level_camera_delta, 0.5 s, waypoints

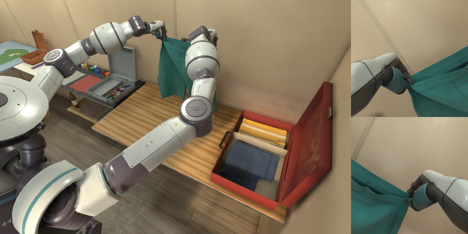R 187 478 1114, 25 87 42, 45 -49 75, 0, tips 23 51 153, 32 68 155, 7 65 153. L -98 471 1279, 26 87 42, -44 50 -75, 0, tips 10 -59 148, 28 -61 152, 5 -74 156. Base. Camera 1006, -3 67 74, 100 4 0

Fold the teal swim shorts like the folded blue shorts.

R522500526501501499500t503534483i497475488m500492495 L522500528501500500500t514475488i501517491m502517492 B468502502
